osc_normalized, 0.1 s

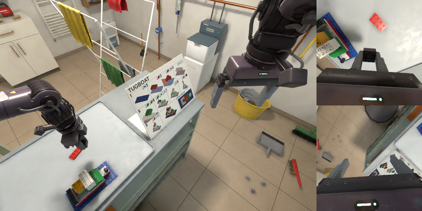R 386 -217 425, 0 0 -100, 0 100 0, 110. L 442 306 131, 1 0 -100, 98 19 1, 30. Base. Camera 134 -3 706, 66 -3 -75, -4 -100 0

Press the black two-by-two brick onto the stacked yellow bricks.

[0.000, 0.000, 0.000, 0.000, 0.000, 0.000, -1.00, -0.121, -0.008, 0.009, 0.000, 0.000, 0.112, 1.00, 0.000, 0.000, 0.000]
